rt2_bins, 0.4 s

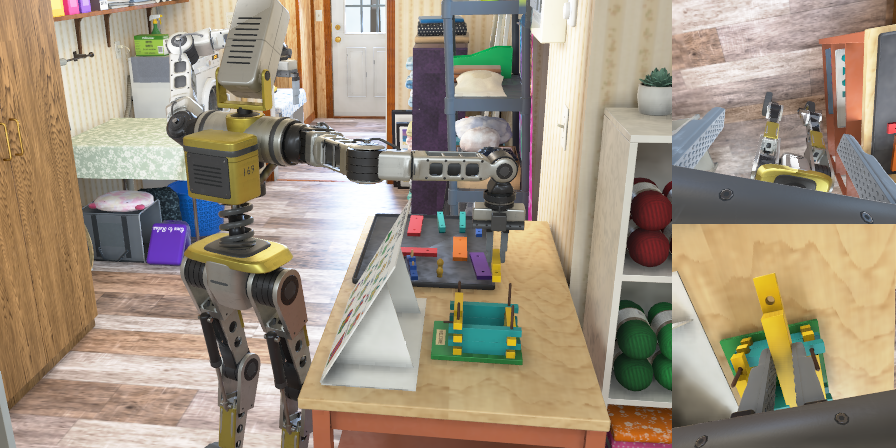R 12 -713 169, 1 1 -100, 37 -93 0, 17. L 381 133 403, 0 0 -100, 0 -100 0, 110. Base. Camera -1462 -1214 797, 80 50 -34, 52 -85 -3

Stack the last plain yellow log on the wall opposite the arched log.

0 75 88 128 128 128 128 255 128 128 128 128 128 128 0 128 128 128
